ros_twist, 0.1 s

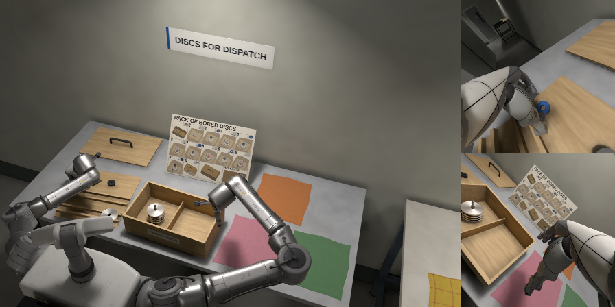R 576 -210 233, 0 0 -100, 95 30 0, 104, tips 9 -10 133, 25 112 135, 6 113 135, -11 113 131. L 683 524 40, 16 -3 -99, -12 -99 1, 30, tips 14 -19 122, 17 -82 123, 7 -47 80, -11 -43 72. Base. Camera -433 -581 1539, 70 23 -68, 33 -95 2

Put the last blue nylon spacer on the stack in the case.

right_twist: {linear: {x: 0.000, y: 0.000, z: 0.000}, angular: {x: 0.00, y: 0.00, z: 0.00}}
right_gripper: {position: 0.104}
right_thumb: {thumb_x: 0.000, thumb_y: 0.000, thumb_z: 0.000}
right_index: {index_x: 0.000, index_y: 0.000, index_z: 0.000}
right_middle: {middle_x: 0.000, middle_y: 0.000, middle_z: 0.000}
right_ring: {ring_x: 0.000, ring_y: 0.000, ring_z: 0.000}
left_twist: {linear: {x: 0.001, y: -0.001, z: -0.047}, angular: {x: 0.00, y: 0.00, z: 0.00}}
left_gripper: {position: 0.030}
left_thumb: {thumb_x: 0.000, thumb_y: 0.000, thumb_z: 0.000}
left_index: {index_x: 0.000, index_y: 0.000, index_z: 0.000}
left_middle: {middle_x: 0.000, middle_y: 0.000, middle_z: 0.000}
left_ring: {ring_x: 0.000, ring_y: 0.000, ring_z: 0.000}
cmd_vel: {linear: {x: 0.000, y: 0.000}, angular: {z: 0.00}}
